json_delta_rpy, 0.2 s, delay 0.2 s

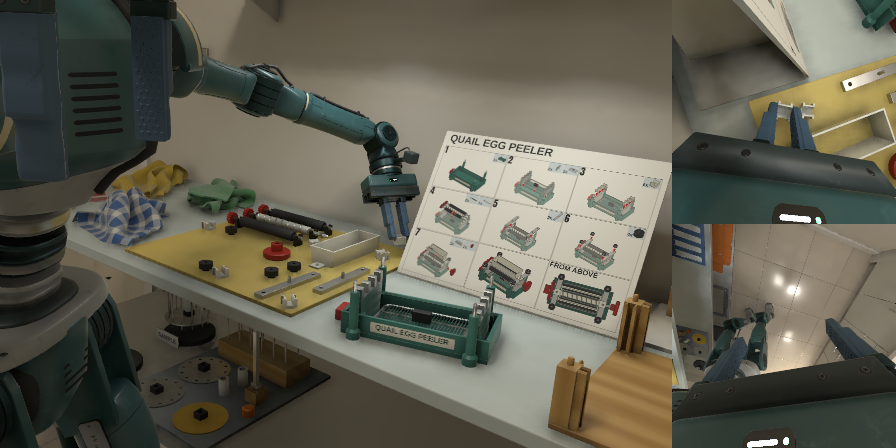R 303 -373 1243, 0 0 -100, 0 -100 0, 110. L 420 591 906, 28 -48 -83, -87 -50 0, 19. Base. Camera 481 -707 1304, -14 95 -28, 99 16 4

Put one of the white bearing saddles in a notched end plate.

{"left": {"position": {"x": -26.5, "y": -32.5, "z": 10.4}, "rotation": {"roll": -0.1, "pitch": -0.1, "yaw": -6.5}, "grip": 0.00}}
